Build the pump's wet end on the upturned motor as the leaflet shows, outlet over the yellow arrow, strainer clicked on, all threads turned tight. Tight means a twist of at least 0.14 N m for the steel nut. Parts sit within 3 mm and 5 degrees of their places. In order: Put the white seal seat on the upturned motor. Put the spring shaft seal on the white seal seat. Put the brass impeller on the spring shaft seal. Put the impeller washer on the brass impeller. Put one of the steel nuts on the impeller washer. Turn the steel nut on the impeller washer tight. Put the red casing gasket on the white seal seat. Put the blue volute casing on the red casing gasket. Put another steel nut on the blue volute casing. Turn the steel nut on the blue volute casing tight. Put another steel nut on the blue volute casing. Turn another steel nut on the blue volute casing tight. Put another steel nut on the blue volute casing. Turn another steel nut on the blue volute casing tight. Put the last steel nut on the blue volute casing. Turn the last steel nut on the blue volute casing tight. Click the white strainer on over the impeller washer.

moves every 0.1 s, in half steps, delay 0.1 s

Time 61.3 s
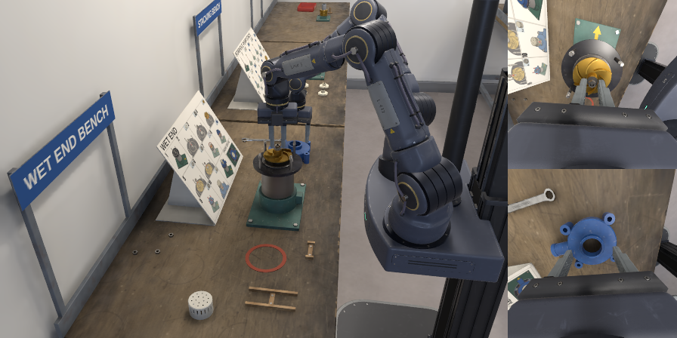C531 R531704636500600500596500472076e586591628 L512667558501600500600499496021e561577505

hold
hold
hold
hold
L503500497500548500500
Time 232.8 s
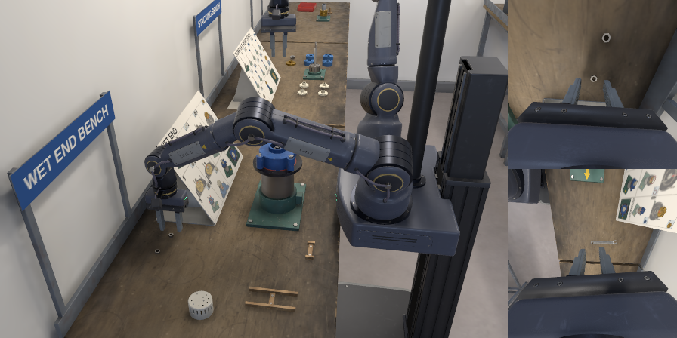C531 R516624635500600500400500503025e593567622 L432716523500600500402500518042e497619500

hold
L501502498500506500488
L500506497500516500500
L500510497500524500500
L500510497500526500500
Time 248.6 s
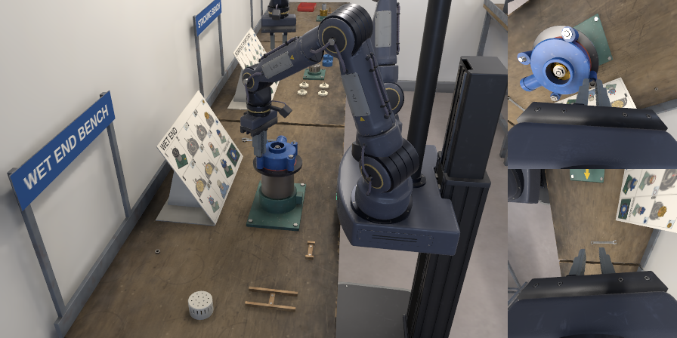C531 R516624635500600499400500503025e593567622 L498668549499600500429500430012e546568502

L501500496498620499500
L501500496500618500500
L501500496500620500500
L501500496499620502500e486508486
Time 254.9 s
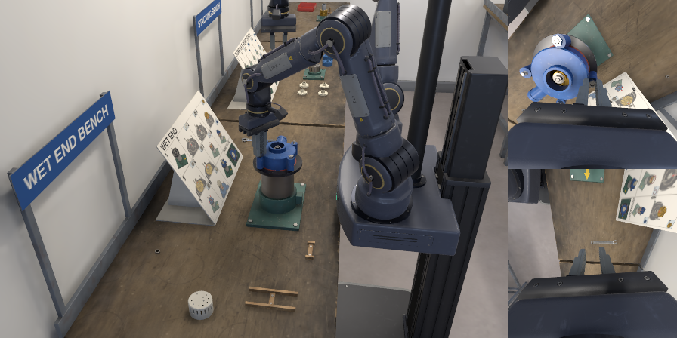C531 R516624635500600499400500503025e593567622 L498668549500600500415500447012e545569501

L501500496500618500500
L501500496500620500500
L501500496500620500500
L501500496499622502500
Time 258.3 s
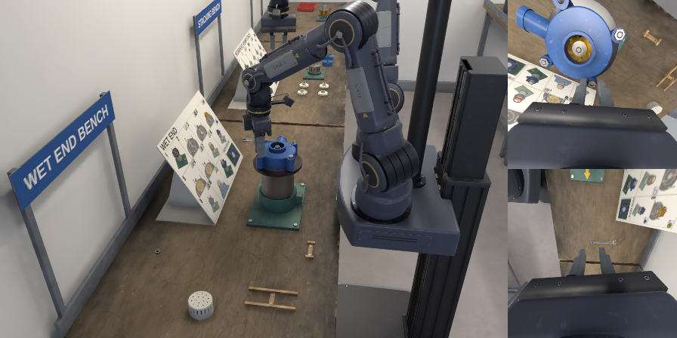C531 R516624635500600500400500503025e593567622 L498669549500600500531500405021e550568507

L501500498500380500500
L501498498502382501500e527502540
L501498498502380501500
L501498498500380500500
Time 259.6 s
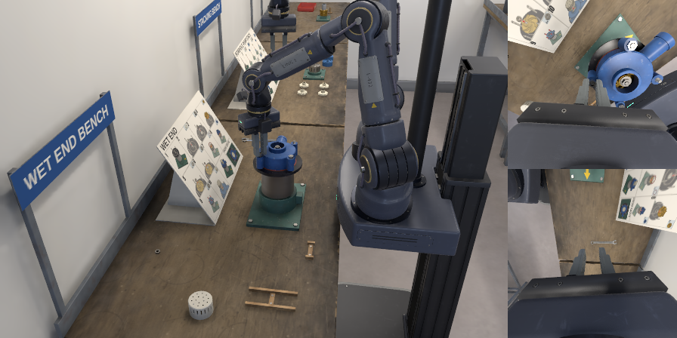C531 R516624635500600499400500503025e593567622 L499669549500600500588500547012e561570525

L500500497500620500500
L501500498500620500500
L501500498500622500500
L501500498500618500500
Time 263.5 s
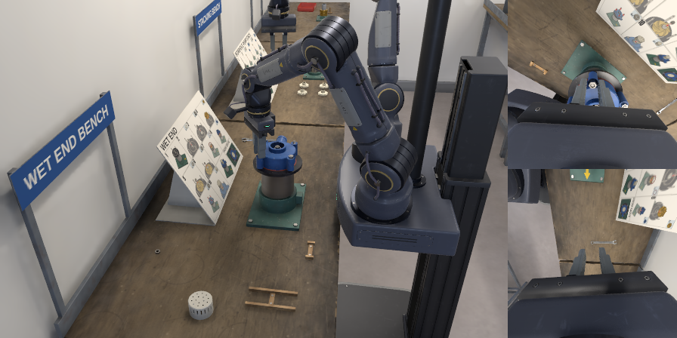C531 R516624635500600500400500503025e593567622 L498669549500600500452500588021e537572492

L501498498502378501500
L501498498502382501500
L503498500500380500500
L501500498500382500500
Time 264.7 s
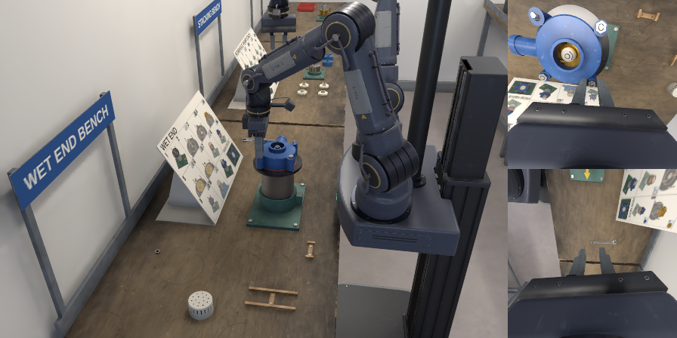C531 R516624635500600500400500503025e593567622 L498669549500600500499500400021e549568506

L501500498500382500500
L503498500500380500500
L501498498500382500500
L503498497500382500500e527504543
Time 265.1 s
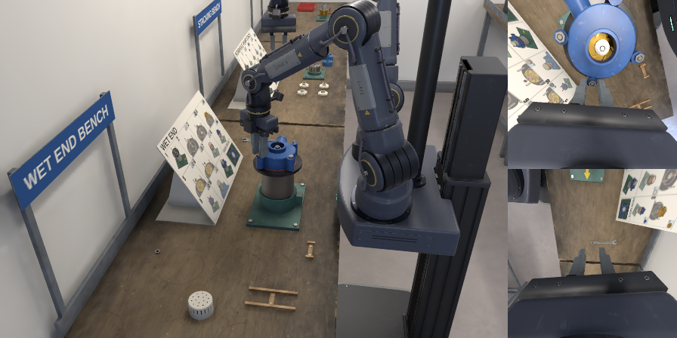C531 R516624635500600500400500503025e593567622 L498669549500600500576500435021e554568513

L503500497502382501500
L503500500500380503500
L501500498500388500488
L501498498500430500500
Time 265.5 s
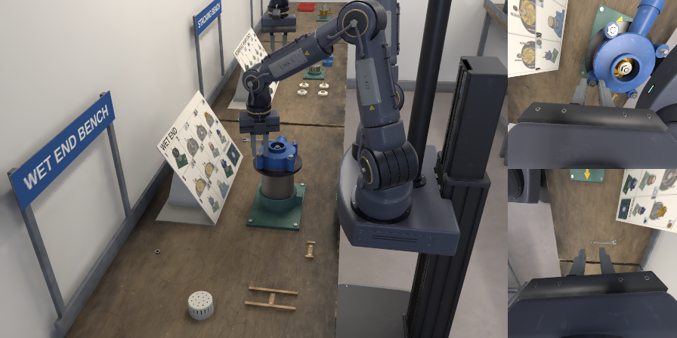C531 R516624635500600500400500503025e593567622 L498669549499600500599500517021e560569522

L501498498500474500500
hold
hold
hold
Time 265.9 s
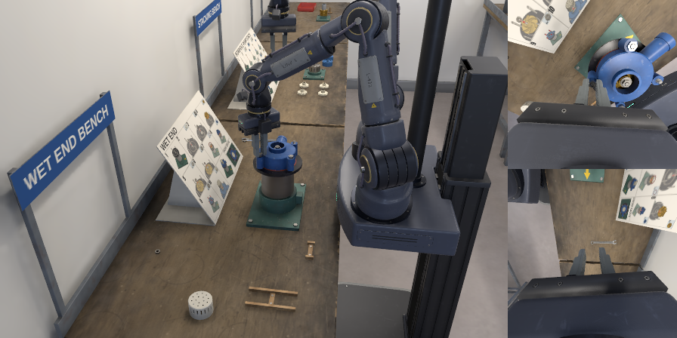C531 R516624635500600499400500503025e593567622 L498669549500600500589500546012e561570525

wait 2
L501500496500548500500
L501500496500598500500
L501500496500618500500
L501500496500618500500
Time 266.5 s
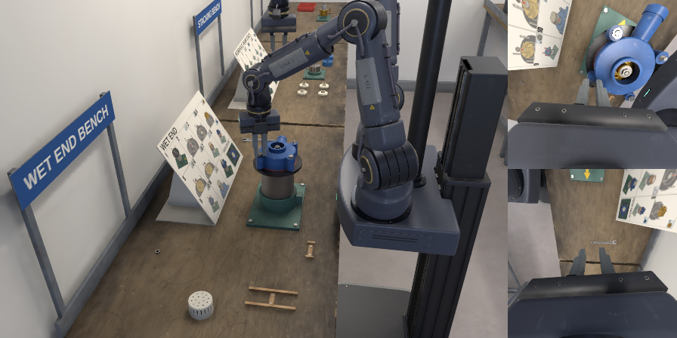C531 R516624635500600499400500503025e593567622 L498669549500600500600500503012e559569521

L501500496500618500500
L501500496500620500500
L501500496500620500500
L501500496500622500500
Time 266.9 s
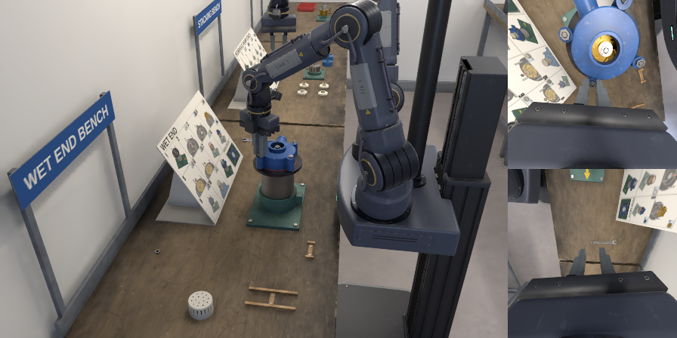C531 R516624635500600499400500503025e593567622 L498669549499600500567500426012e554567513

L501500496498620499500
L501500496498616499500
L501500496500586500500
L501500496500558500500
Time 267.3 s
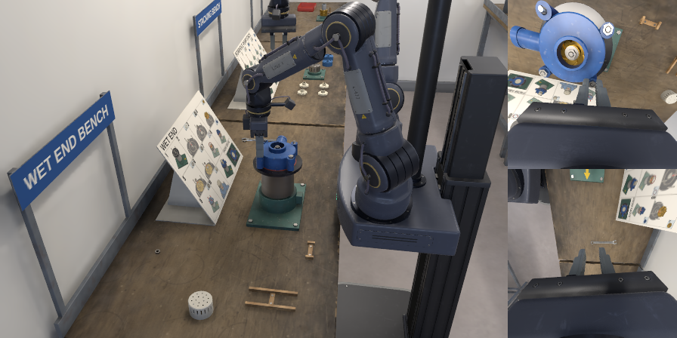C531 R516624635500600499400500503025e593567622 L498669549500600500490500401012e549568506

L501500496500544500500
L501500496500540500500
L501500496499538502500
L501500496499544502500
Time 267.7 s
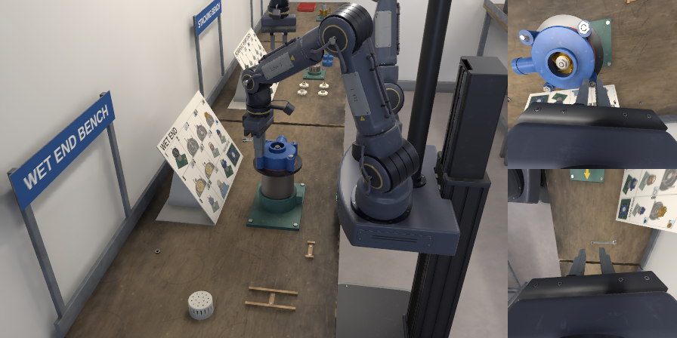C531 R516624635500600499400500503025e593567622 L498669549500600501458500409012e547568503

L501500496500572500500
L501500496498600499500e487504487
L501500496497614500500
L501500496499620502500
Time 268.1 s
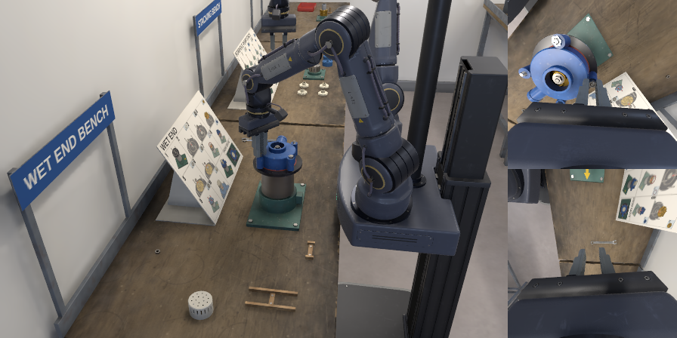C531 R516624635500600499400500503025e593567622 L498669549500600500416500446012e545569500

L501500496500620500500
L501500496500618500500
L501500496500622500500
L501500496499620502500
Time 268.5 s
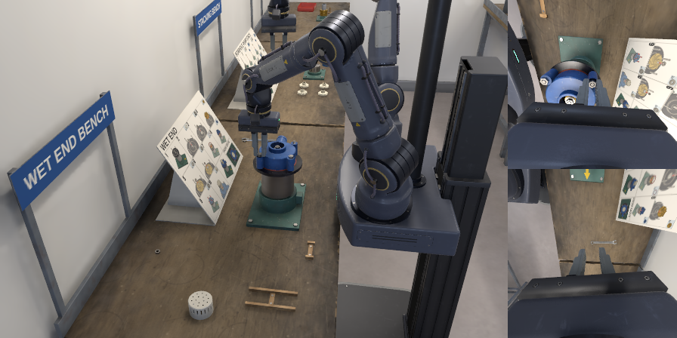C531 R516624635500600499400500503025e593567622 L498669549500600501405500531012e541570496

L501500496499620502500
L501500496499620502500
L501500496500618500500
L500500497498612499510
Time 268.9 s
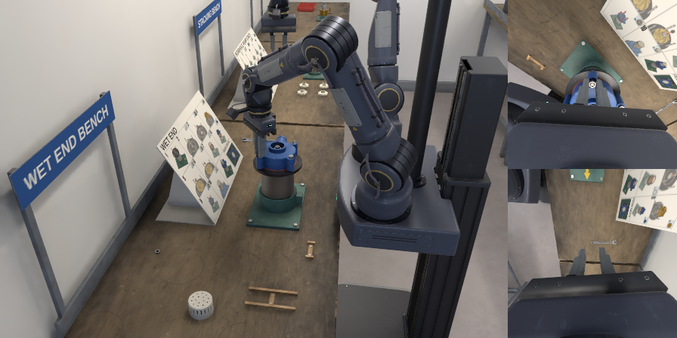C531 R516624635500600499400500503025e593567622 L499669549499600500462499593012e537572491

L500500497500572500509
L500500497500526500500
hold
hold
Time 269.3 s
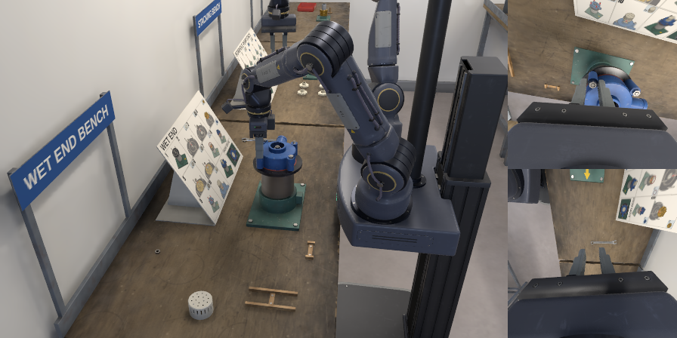C531 R516624635500600500400500503025e593567622 L498669549500600500505500600021e534574489

hold
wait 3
L503498497500452500500
L503498497500404500500
L503498500500384503500e522486523
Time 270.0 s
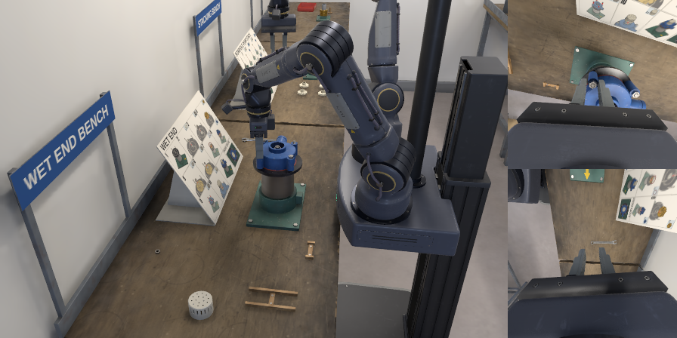C531 R516624635500600500400500503025e593567622 L498669548500600500491500600021e535574490

L503500500500382500500
L503498500500380500500
L501498498500380500500
L501498498500378500500
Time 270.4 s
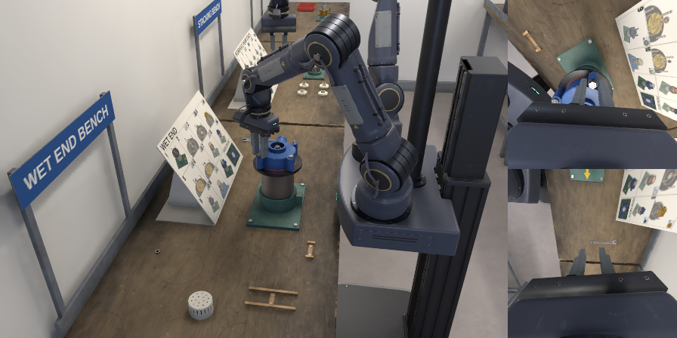C531 R516624635500600500400500503025e593567622 L498669549500600500419500559021e539571494

L501500498500380500500
L501500498500382500500
L501498498500380500500
L501498498500382500500
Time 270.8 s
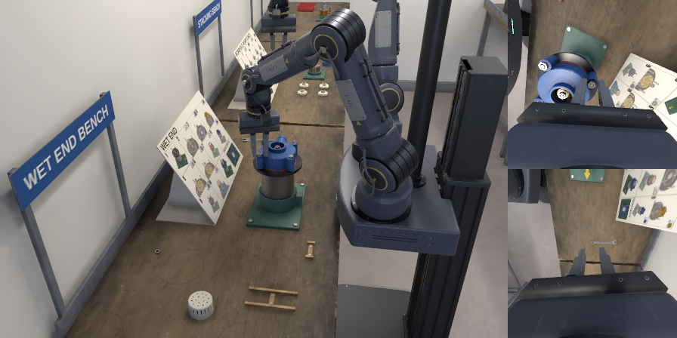C531 R516624635500600500400500503025e593567622 L498669549500600500403500475021e542570498

L503500500500380500500e523494529
L503500500500380500500
L503498500500380500500
L501498498499382502500
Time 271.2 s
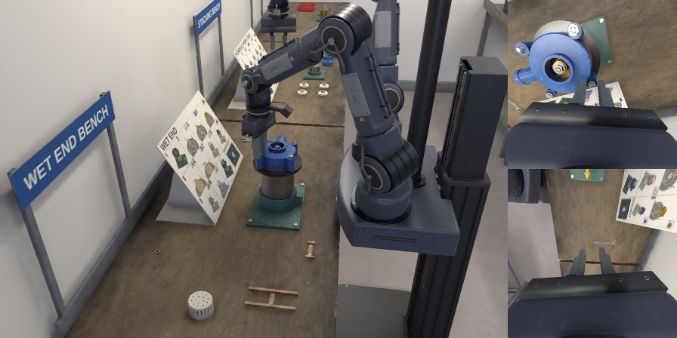C531 R516624635500600500400500503025e593567622 L498669549500600500457500410021e547568504

L503500497500380500500
L503500497502380501500
L501498498502382501500
L501498498500380500500
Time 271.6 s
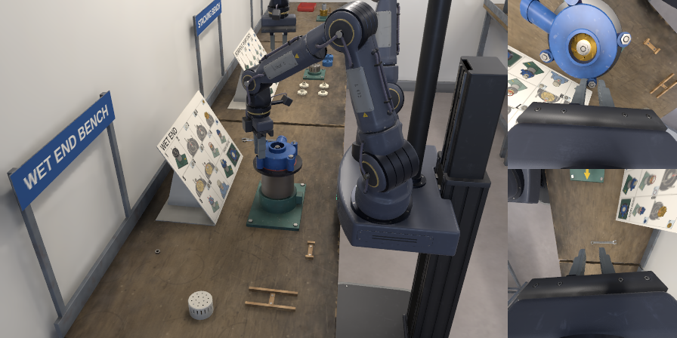C531 R516624635500600500400500503025e593567622 L498669548500600500541500409021e551568509

L501498498500380500500e527502543
L501500498500380500500
L501500498500380500500
L501500498500380500500
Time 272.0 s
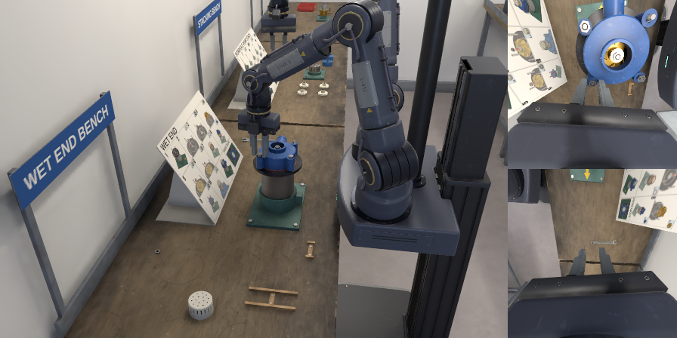C531 R516624635500600500400500503025e593567622 L498669549500600500596500473021e556568517

L501498498500388500479
L503498497500428500500
hold
L501500498499496502500
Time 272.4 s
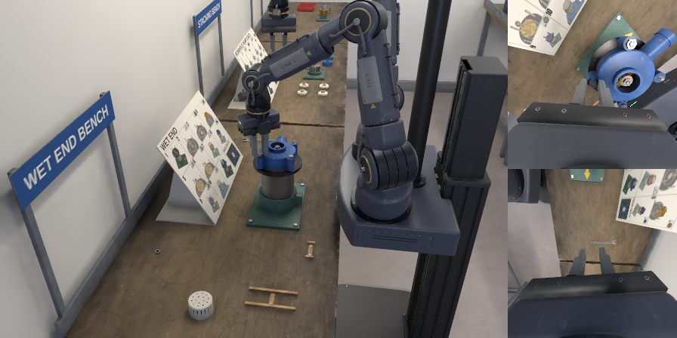C531 R516624635500600500400500503025e593567622 L498669549500600500589500545021e561570525

hold
hold
hold
hold
L500500497502548501500
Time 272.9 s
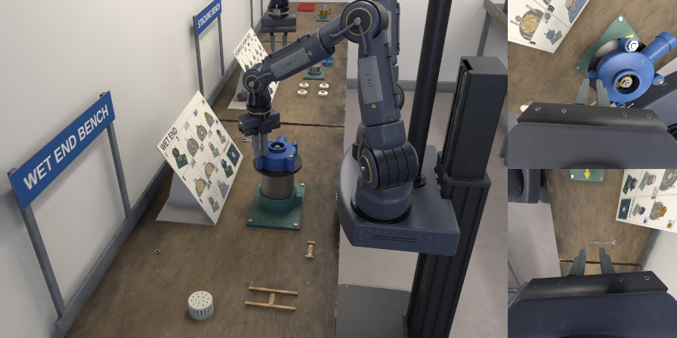C531 R516624635500600500400500503025e593567622 L499669549500600500588500547012e561570525

L500500497502596501500
L500500497500618500500
L501500498500616500500
L501500498500616500500
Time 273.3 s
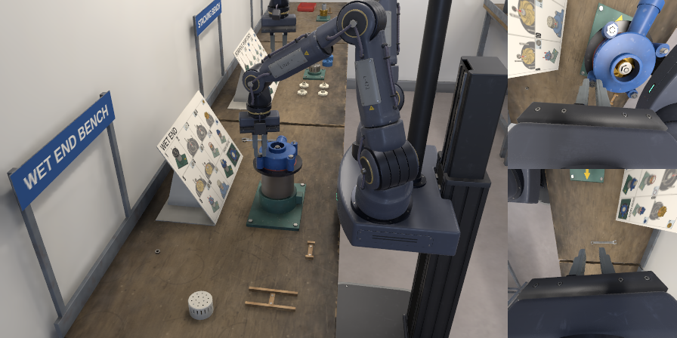C531 R516624635500600499400500503025e593567622 L498669549500600500600500494012e558568519

L501500498501616498500
L501500498501616498500
L501500498500618500500
L503500497500614500500
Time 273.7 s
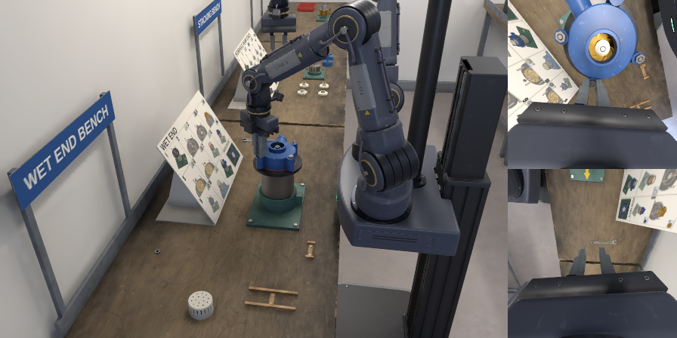C531 R516624635500600499400500503025e593567622 L498669549500600500561500421012e552568511

L503500497500616500500
L503500497500614500500
L503500497498616499500
L503500497498618499500
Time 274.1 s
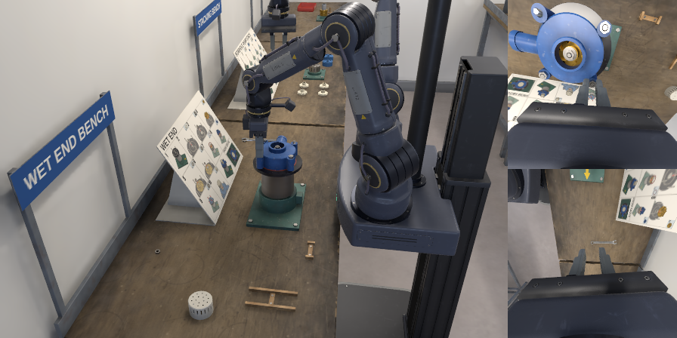C531 R516624635500600499400500503025e593567622 L498669549499600500482500402012e548568504

L503500497498616499500e483504483
L501500496498618499500
L501500496500616500500
L501500496500614500500
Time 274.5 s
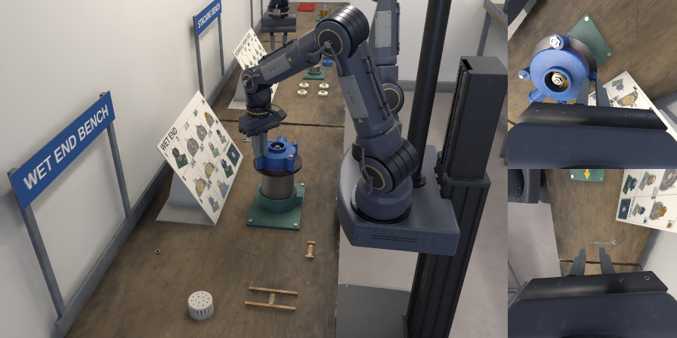C531 R516624635500600499400500503025e593567622 L498669549500600500414500449012e544569500

L501500496500616500500
L501500496499616502500
L501500496499616502500
L499500494499618502500
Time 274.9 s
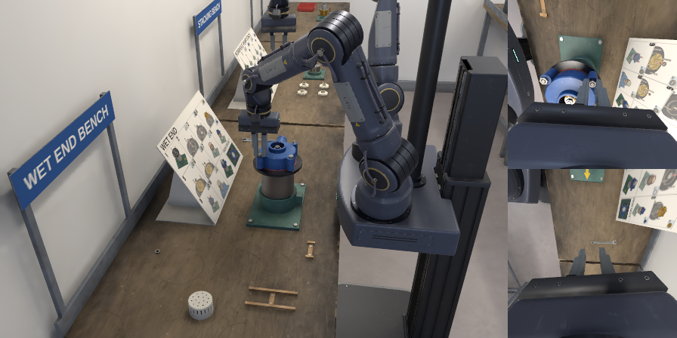C531 R516624635500600499400500503025e593567622 L499669549500600500404500529012e540571495

L501498498500490500500
hold
hold
hold
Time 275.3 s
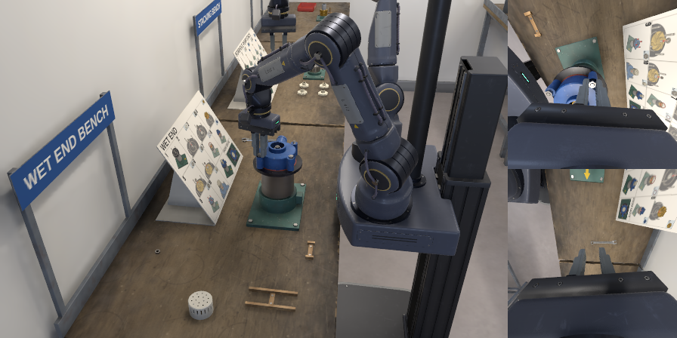C531 R516624635500600500400500503025e593567622 L498669549500600500411500546012e539571494

hold
L503498500500502500500
L503498500500508500500
L503498500500512500500
L503498500500512500500
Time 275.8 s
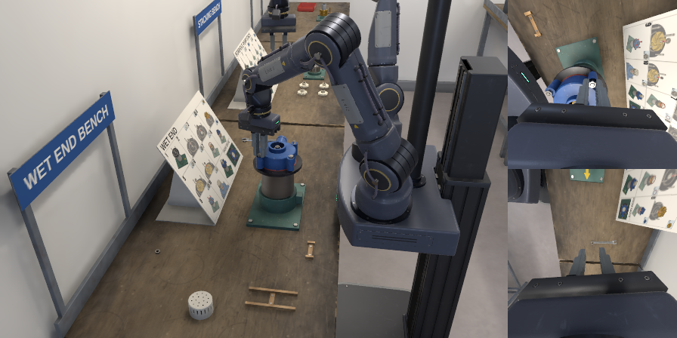C531 R516624635500600500400500503025e593567622 L498669549500600500413500549012e539571494

L501498498502510501500
hold
hold
L501498498500502500513
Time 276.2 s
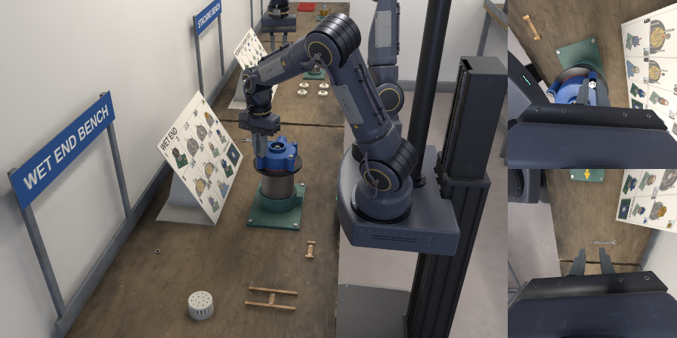C531 R516624635500600500400500503025e593567622 L499669549500600500415499552012e539571494

hold
hold
hold
hold
hold
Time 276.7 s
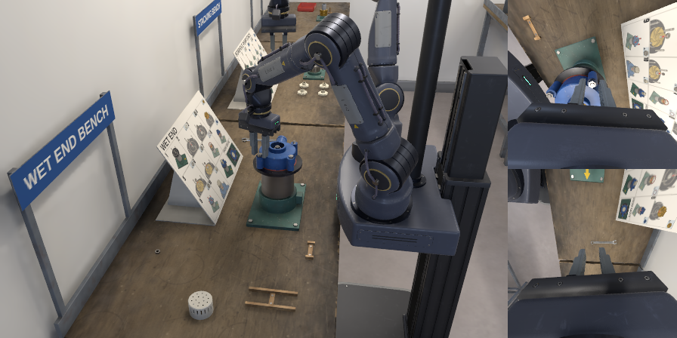C531 R516624635500600500400500503025e593567622 L498669549500600500415500553025e539571494

L501478498
L498458493500500500517
L487460481
L470482467
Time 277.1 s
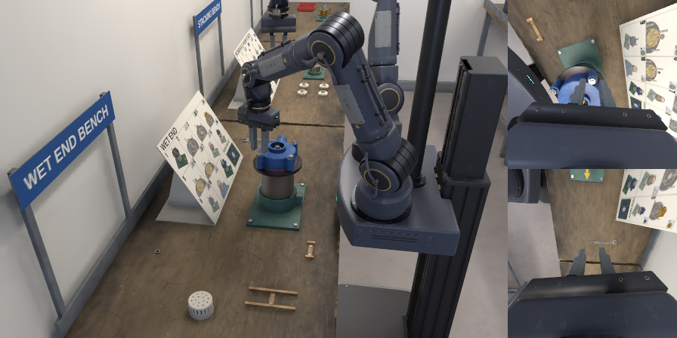C531 R516624635500600500400500503025e593567622 L498664548499600500415499553025e540571492

L449514448
L431540433
L423560426
L419568428
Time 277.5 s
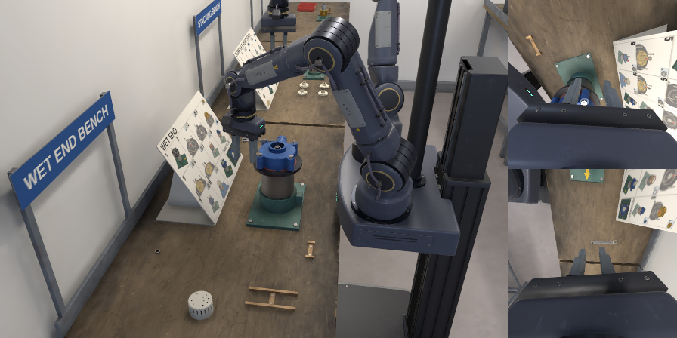C531 R516624635500600500400500503025e593567622 L486669537500600500415500553042e537572489

L418572433
L417576431
L416576436
L410578439
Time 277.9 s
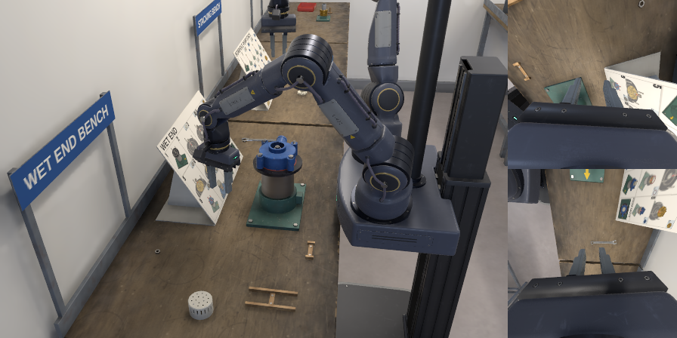C531 R516624635500600500400500503025e593567622 L468684522500600500415500553042e525580488

L412576446500498500500
L410576449
L405576455
L403572464
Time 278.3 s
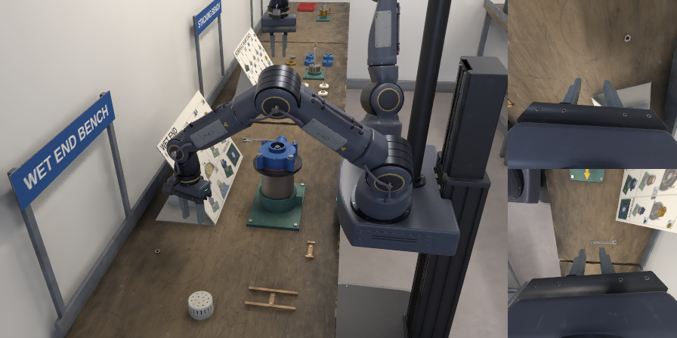C531 R516624635500600500400500503025e593567622 L449701511501600500415501552042e510595486

L404566472
L416554483
L434538492
L454522499
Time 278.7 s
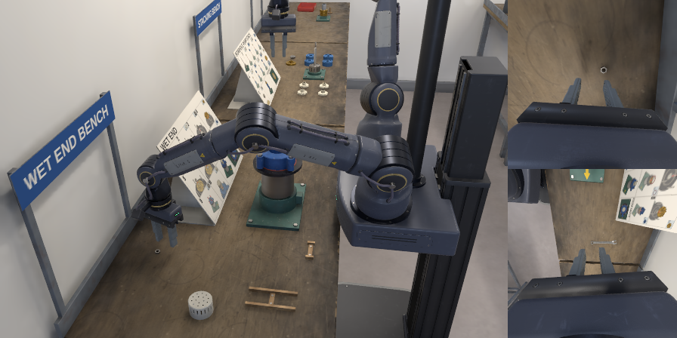C531 R516624635500600500400500503025e593567622 L430714505501600500415501552042e498617488

L476508501
L493502502
hold
hold
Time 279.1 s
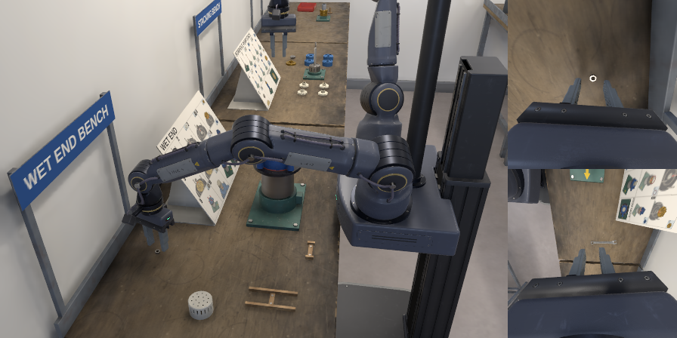C531 R516624635500600500400500503025e593567622 L425716505501600500415500552042e495625490

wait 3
L502498501
hold
L502498501
hold
hold
L501500498500500500488
L500504497
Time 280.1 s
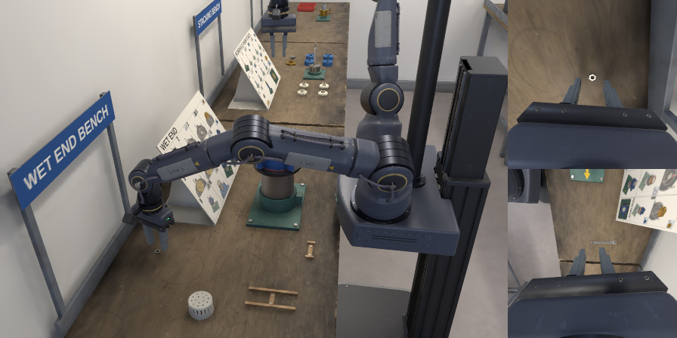C531 R516624635500600500400500503025e593567622 L425716506500600500415500552042e495625490

L501508496500498500500
L501510496
L499510494
L498510496
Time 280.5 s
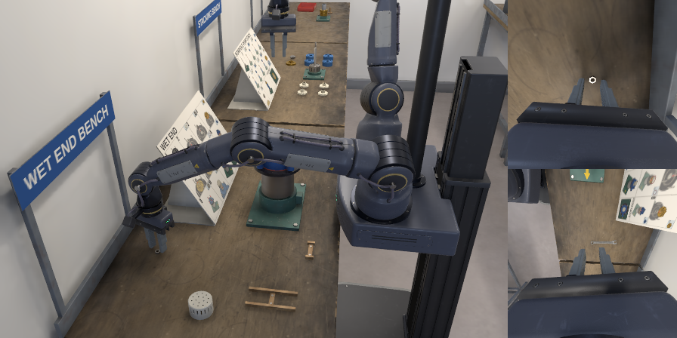C531 R516624635500600500400500503025e593567622 L425718505501600500414500551030e495627490

L500510497
L503510500
L503508500
hold
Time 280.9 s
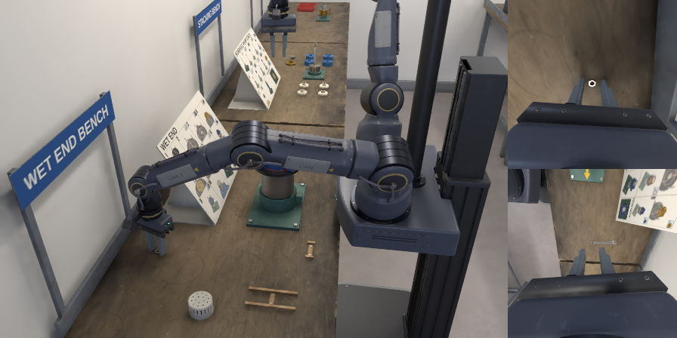C531 R516624635500600500400500503025e593567622 L425721505500600500414500551030e494629490

hold
hold
L501498498499500502480
hold
hold
